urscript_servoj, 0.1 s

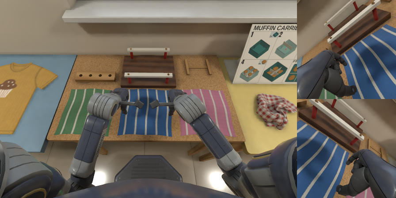R joints 75 16 -109 124 -6 -88 41, 386 -102 57, 0 5 -100, 100 -3 -1, 41, tips 15 8 125, 15 85 125, 7 43 74, -10 40 66, -21 39 59. L joints -29 -4 8 123 -9 -83 19, 392 102 57, -1 -5 -100, -100 4 1, 40, tips 15 -9 125, 15 -85 126, 6 -44 74, -10 -40 66, -22 -38 60. Torso joints 538. Base. Head 0 60. Camera 101 -4 622, 50 0 -87, 0 -100 0
servoj([1.3014, 0.2846, -1.9021, 2.1559, -0.1069, -1.5327, 0.7128]) # right
rq_move(145) # right
set_thumb([0.015, 0.008, 0.125]) # right
set_index([0.015, 0.085, 0.125]) # right
set_middle([0.007, 0.043, 0.074]) # right
set_ring([-0.010, 0.040, 0.066]) # right
set_little([-0.021, 0.039, 0.059]) # right
servoj([-0.5136, -0.0673, 0.1419, 2.1476, -0.1520, -1.4559, 0.3249]) # left
rq_move(148) # left
set_thumb([0.015, -0.009, 0.125]) # left
set_index([0.015, -0.085, 0.126]) # left
set_middle([0.006, -0.044, 0.074]) # left
set_ring([-0.010, -0.040, 0.066]) # left
set_little([-0.022, -0.038, 0.060]) # left
set_torso([0.538])
set_base([0.000, 0.000, 0.0000])
set_head([0.0010, 1.0489])

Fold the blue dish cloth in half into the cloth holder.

servoj([1.3035, 0.2863, -1.9048, 2.1570, -0.1055, -1.5325, 0.7143]) # right
set_index([0.015, 0.085, 0.126]) # right
set_ring([-0.010, 0.040, 0.065]) # right
set_little([-0.021, 0.040, 0.059]) # right
servoj([-0.5142, -0.0682, 0.1410, 2.1489, -0.1538, -1.4570, 0.3265]) # left
set_index([0.015, -0.084, 0.126]) # left
set_middle([0.007, -0.044, 0.074]) # left
set_ring([-0.010, -0.041, 0.066]) # left
set_little([-0.021, -0.038, 0.060]) # left
set_base([0.000, 0.000, 0.0003])
